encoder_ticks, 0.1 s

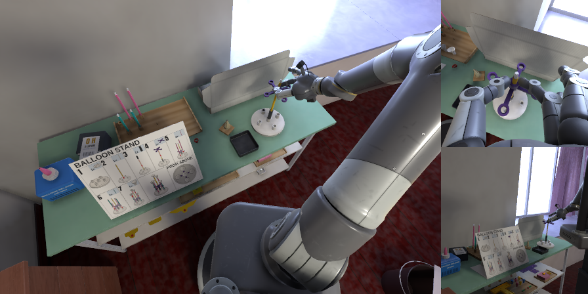R joints 34 41 19 108 -94 -44 144, 697 -4 265, 52 59 -62, 77 -63 4, 13, tips 0 -20 175, 30 95 176, 0 17 177, -30 105 172. Torso joints 866. Camera 5 165 937, 48 6 -87, 12 -99 0
2433,2514,2258,3276,974,1550,3688,13,0,-20,175,30,95,176,0,17,177,-30,105,172,866

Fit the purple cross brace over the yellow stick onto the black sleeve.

2435,2580,2259,3266,1014,1573,3597,0,0,5,162,30,96,176,0,-21,156,-30,108,170,866
